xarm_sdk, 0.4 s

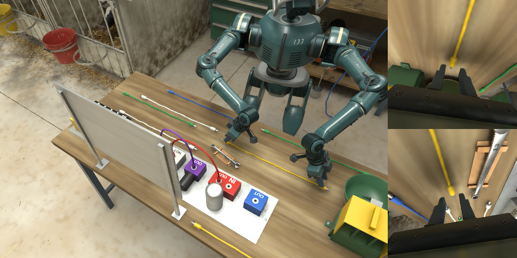R 498 -119 871, -8 -41 -91, 98 -19 0, 30. L 575 303 871, 6 42 -90, -98 18 1, 30. Base. Camera 1279 117 1889, -57 -30 -76, -40 91 -6
right.set_servo_cartesian([498.2, -119.1, 871.1, 179.9, 24.8, 79.0])
right.set_gripper_position(231)
left.set_servo_cartesian([575.3, 303.5, 871.1, 179.2, 25.2, -100.6])
left.set_gripper_position(231)
base.move(0.0, 0.0, 0.0)

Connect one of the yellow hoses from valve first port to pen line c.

right.set_servo_cartesian([498.3, -121.4, 835.7, 179.9, 24.9, 79.5])
left.set_servo_cartesian([576.0, 305.6, 836.2, 179.3, 25.2, -100.6])
